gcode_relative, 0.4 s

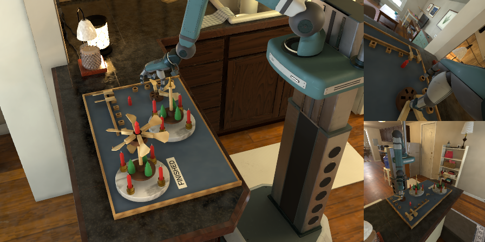R 486 -373 992, 12 -11 -99, 73 -67 16, 49, tips 15 3 125, 15 91 125, 6 44 74. Base. Camera 955 994 2008, -31 -70 -65, -91 41 -1

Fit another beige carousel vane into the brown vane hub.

G91 G1 X-20.3 Y4.5 Z4.4 A-0.6 B-0.4 C-1.2 S49.2
